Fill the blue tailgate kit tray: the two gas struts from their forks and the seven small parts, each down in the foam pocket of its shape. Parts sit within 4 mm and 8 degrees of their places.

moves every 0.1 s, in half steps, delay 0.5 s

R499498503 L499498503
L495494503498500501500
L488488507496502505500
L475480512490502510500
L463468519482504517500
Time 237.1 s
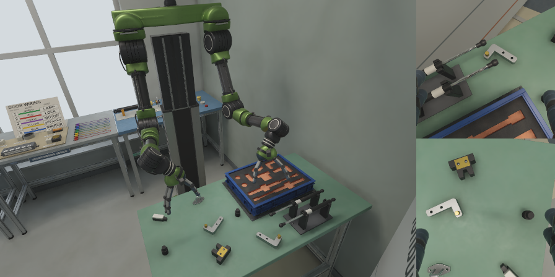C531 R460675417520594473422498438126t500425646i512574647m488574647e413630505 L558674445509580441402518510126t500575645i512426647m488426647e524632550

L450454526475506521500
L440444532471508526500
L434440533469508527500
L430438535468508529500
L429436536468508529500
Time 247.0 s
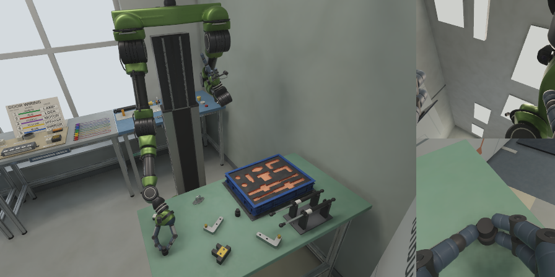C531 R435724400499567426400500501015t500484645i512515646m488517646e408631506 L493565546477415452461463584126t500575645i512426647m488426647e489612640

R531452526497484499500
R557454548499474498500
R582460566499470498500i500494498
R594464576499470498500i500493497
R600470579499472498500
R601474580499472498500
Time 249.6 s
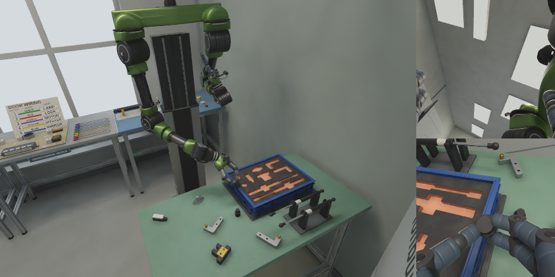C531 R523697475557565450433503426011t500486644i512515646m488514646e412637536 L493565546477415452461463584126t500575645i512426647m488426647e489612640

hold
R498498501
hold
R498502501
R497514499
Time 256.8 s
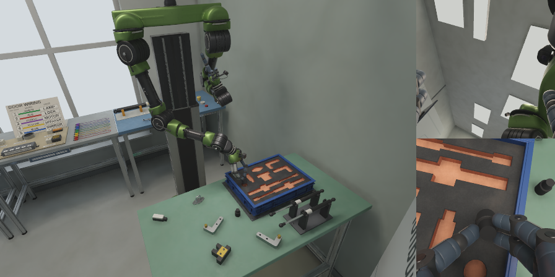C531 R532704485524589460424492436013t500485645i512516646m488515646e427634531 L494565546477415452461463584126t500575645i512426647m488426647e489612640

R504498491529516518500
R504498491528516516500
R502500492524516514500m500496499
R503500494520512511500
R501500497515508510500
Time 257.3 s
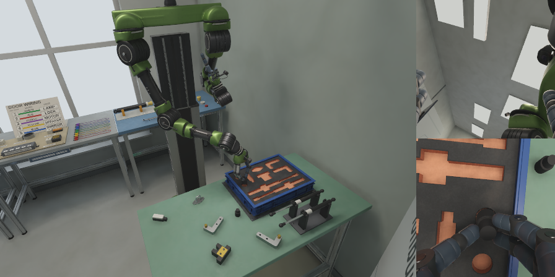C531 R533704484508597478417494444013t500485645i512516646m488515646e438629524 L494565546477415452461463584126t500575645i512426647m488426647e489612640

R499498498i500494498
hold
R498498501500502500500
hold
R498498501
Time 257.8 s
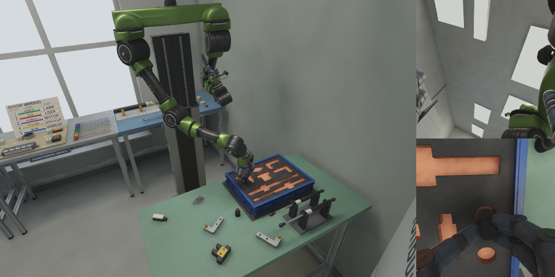C531 R534704483496600496412494452013t500485645i512516646m488515647e448622516 L494565546477415452461463584126t500575645i512426647m488426647e489612640

hold
R498506501
R500512500
R500516500
R498516501
R497514499
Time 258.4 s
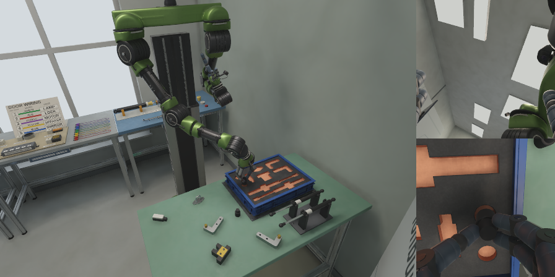C531 R534704482494600497412494454012t500485645i512516646m488514647e449622516 L494565546477415452461463584126t500575645i512426647m488426647e489612640

R497512499t500503499i500496498m500497499
Rt500501500i500499500m500499500
Rt500499500i500501500m500501500
Rt500498500i500502500m500502500
Rt500496500i500504500m500504500
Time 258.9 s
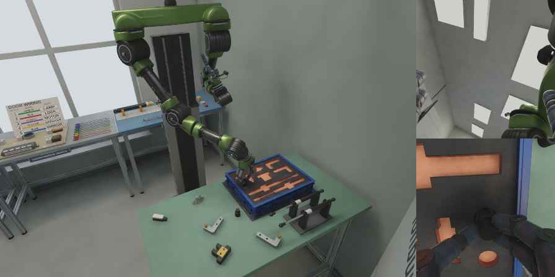C531 R534708482494600497412494454012t500485645i512516646m488514647e451620515 L494565546477415452461463584126t500575645i512426647m488426647e489612640

Rt500495500i500505500m500505500
Rt500494500m500506500
Ri500503500
Rt500497500
hold
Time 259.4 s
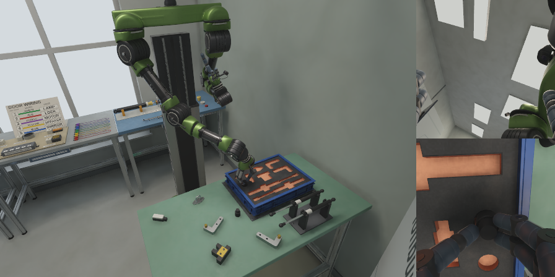C531 R534709482494600497412494454017t500483645i512518647m488516647e451620514 L494565546477415452461463584126t500575645i512426647m488426647e489612640

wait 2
R498480501
R498462501501500497500t500495500i500504500m500504500
R496460500504506486500i500505500m500505500
R491472496507512475500
R483482494509518467500t500498500
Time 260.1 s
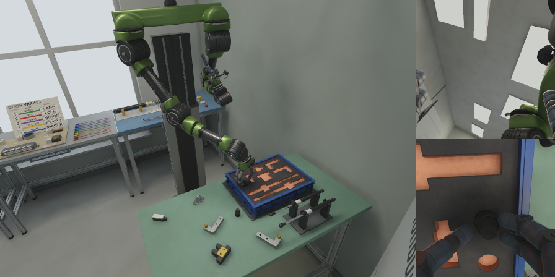C531 R534709482494600497412494454028t500477645i512522647m488522647e451620514 L494565546477415452461463584126t500575645i512426647m488426647e489612640

R477484492507522464500
R470486492509522463500
R465488490509524463500
R459486489507526464500
R454486487507526464500
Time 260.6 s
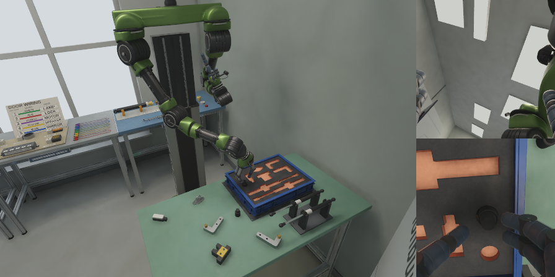C531 R534702482504600500409504458037t500472645i512527647m488527647e442626517 L494565546477415452461463584126t500575645i512426647m488426647e489612640

R445484485507528464500
R440484484508530466500
R435484482507532468500
R432484481508532470500
R427486482507534473500
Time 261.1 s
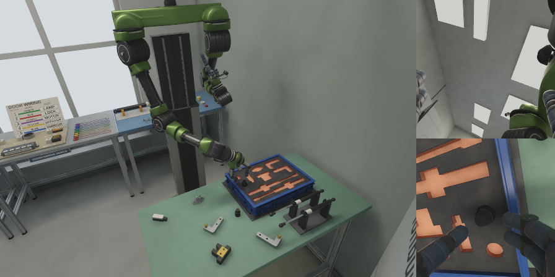C531 R526699479535594502409535478038t500472645i512527647m488527647e424634525 L493565546477415452461463584126t500575645i512426647m488426647e489612640

R424488479508536474500
R421490478509538476500
R419492475510538478500
R417494476510540481500
R416496474510540485500
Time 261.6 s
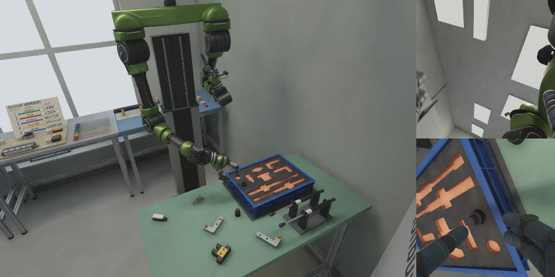C531 R514695475556583498417556500038t500472645i512527647m488527647e407638537 L493565546477415452461463584126t500575645i512426647m488426647e489612640

R414500475511542487500
R413502473512542489500
R413508473511542491500
R415510472513542495500
R415514472514542497500
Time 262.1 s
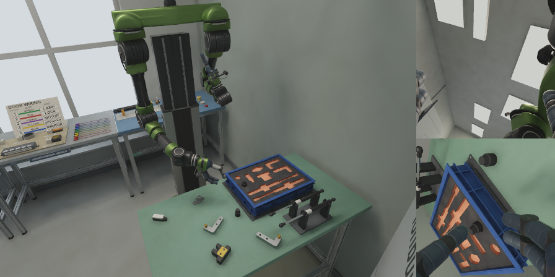C531 R496693469567573485432568528038t500472645i512527647m488527647e397637550 L493565546477415452461463584126t500575645i512426647m488426647e489612640

R417516471515544498500
R418520473514544501500
R419524475514542504500
R421526474515542505500
R422528476516542507500
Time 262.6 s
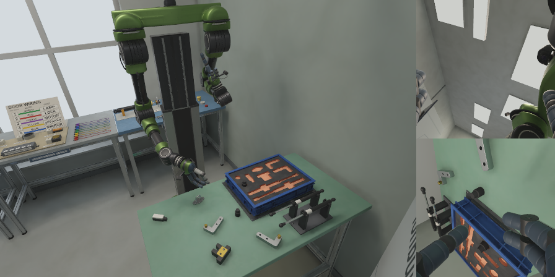C531 R474694462564570469453568557038t500472645i512527647m488527647e393635560 L493565546477415452461463584126t500575645i512426647m488426647e489612640

R423530475515542510500
R423532475515542510500
R426534475515542510500
R427536477516542512500
R428536479515542514500
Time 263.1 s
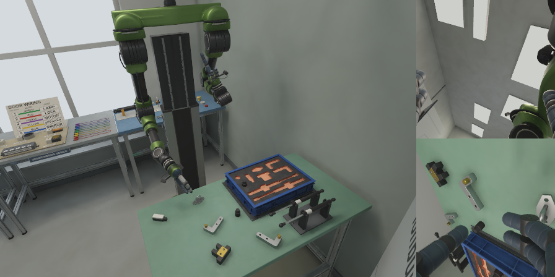C531 R457699456552575459473560575038t500472645i512527647m488527647e393634566 L493565546477415452461463584126t500575645i512426647m488426647e489612640

R429536481515540514500
R433534483514540513500
R438532485513536511500
R449528488512532509500
R460524491509524508500
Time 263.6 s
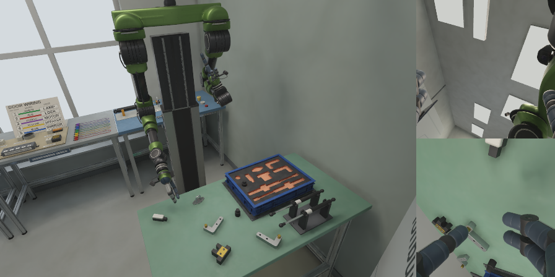C531 R437708451529584455498548588038t500472645i512527647m488527647e394634565 L493565546477415452461463584126t500575645i512426647m488426647e489612640

R473516493507518508500
R484510496505512504500
hold
R497500499501502502500
hold
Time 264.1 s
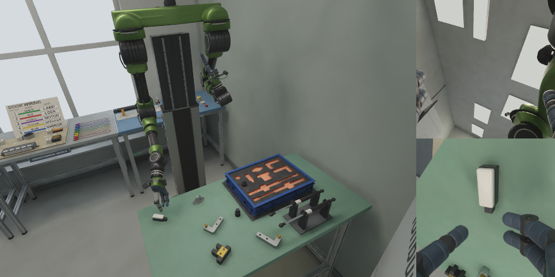C531 R425715448512590458517540590038t500472645i512527647m488527647e397636560 L493565546477415452461463584126t500575645i512426647m488426647e489612640

hold
hold
hold
hold
R502500499
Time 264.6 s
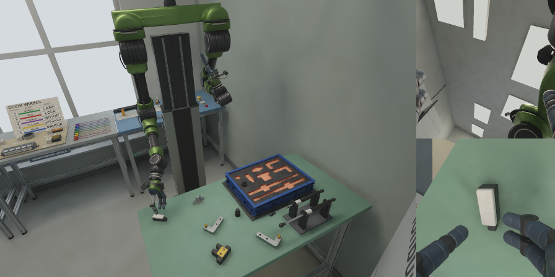C531 R421717447507591460522538590038t500472645i512527647m488527647e397636559 L493565546477415452461463584126t500575645i512426647m488426647e489612640

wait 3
R499502498505502501500
R500506496514502504500
R499508494522502506500
R497508490530502508500
R493506488536502507500
R493506488540500505500
R494506490539498503500
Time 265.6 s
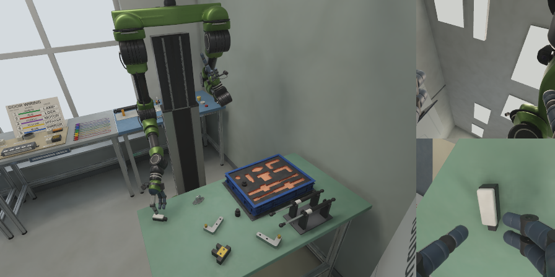C531 R422717446506592462523536590038t500472645i512527647m488527647e397636557 L493565546477415452461463584126t500575645i512426647m488426647e489612640

R495510491533496502500
R494518494523496501500
R496528498514498501500t500504500i500495500m500495500
R497532499t500512500i500488500m500487500
R500532500i500488500
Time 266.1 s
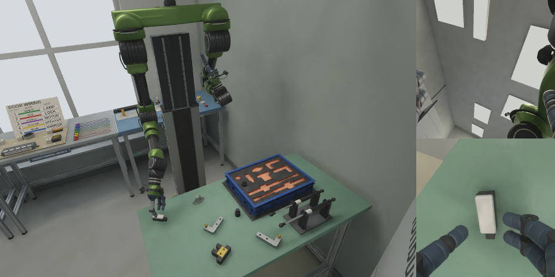C531 R420719444501599489522511597038t500472645i512527647m488527647e401638546 L493565546477415452461463584126t500575645i512426647m488426647e489612640

R500522500t500502499i500498499m500498499
Rt500505498i500495498m500495498
Rt500510496i500493497m500493497
Rt500512496i500491497m500491497
Rt500510497
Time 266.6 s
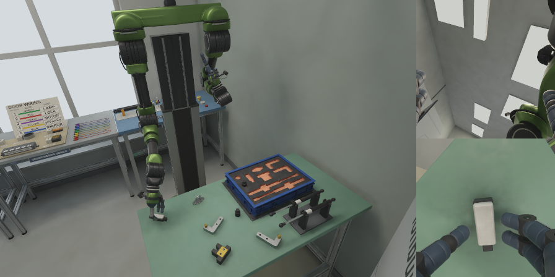C531 R419725444500600500521500598025t500478645i512521647m488520647e404638539 L493565546477415452461463584126t500575645i512426647m488426647e489612640

Rm500491497
hold
hold
R501482502500502500500
R505464501500506500500
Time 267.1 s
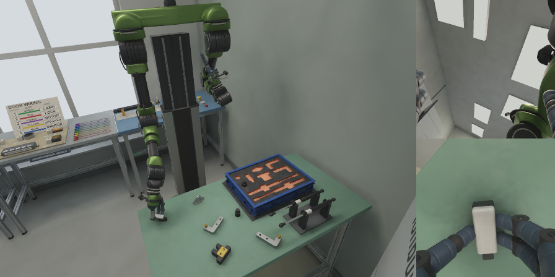C531 R420727444500600500521500598018t500482644i512518646m488517646e404638538 L493565546477415452461463584126t500575645i512426647m488426647e489612640

R530450508501516502500
R560450516503528501500
R591454526504532500500
R610458532503532498500
R619464536502530499500
R623468538502530499500
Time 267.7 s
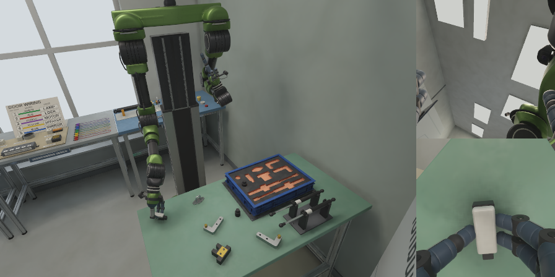C531 R421722444500600500525500597018t500482644i512518646m488517646e403638540 L493565546477415452461463584126t500575645i512426647m488426647e489612640

R622470541502528499500
R623470543502528499500
R623472545502528499500
R621472546502528499500
R621470546502526499500
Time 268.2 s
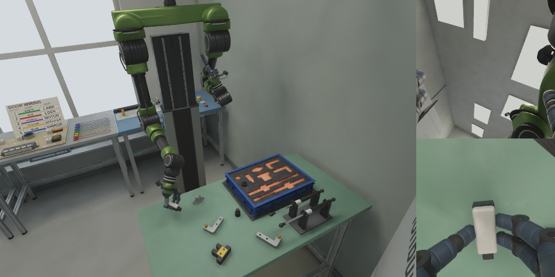C531 R448712452501600502550498587018t500482644i512518646m488517646e406638536 L493565546477415452461463584126t500575645i512426647m488426647e489612640

R620468549501526497500
R620468549501528497500
R618468550501528497500
R617466551500530500500
R610468552500532500500
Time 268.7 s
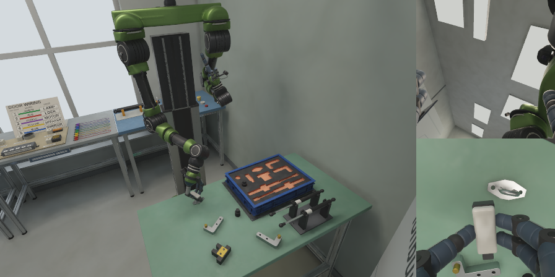C531 R476705462501600501567498574018t500482644i512518646m488517646e418636528 L493565546477415452461463584126t500575645i512426647m488426647e489612640

R592472544500532500500
R570480534500530500500
R540490518500522500500
R517498509500516500500
R502502503
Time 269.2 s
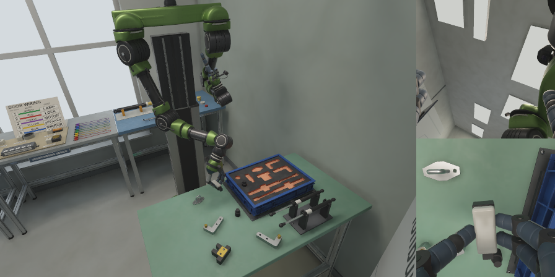C531 R500699473502600499582499558018t500482644i512518646m488517646e438629523 L494565546477415452461463584126t500575645i512426647m488426647e489612640

R498500501500504500500
hold
hold
hold
hold
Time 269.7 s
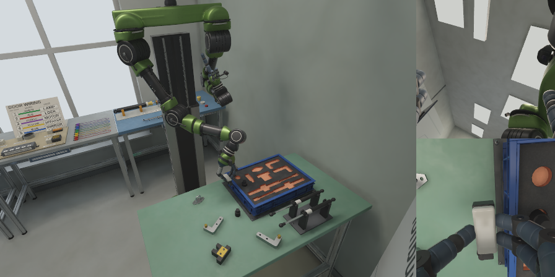C531 R510697477502600499590499543018t500482644i512518646m488517646e448624521 L494565546477415452461463584126t500575645i512426647m488426647e489612640

hold
R497498502
hold
hold
R497500502
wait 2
B500501500
B498507500
B496519500
B493533500
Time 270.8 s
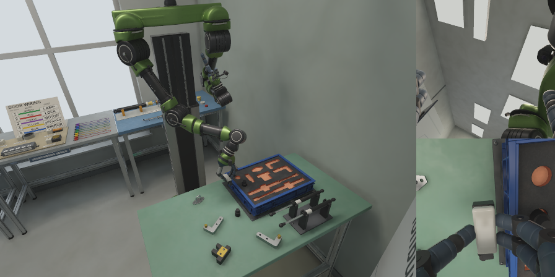C531 R510697477501600499590499543018t500482644i512518646m488517646e448624521 L494565546477415452461463584126t500575645i512426647m488426647e489612640

B491543500
B489550500
B489551499
B490548499
B492541500
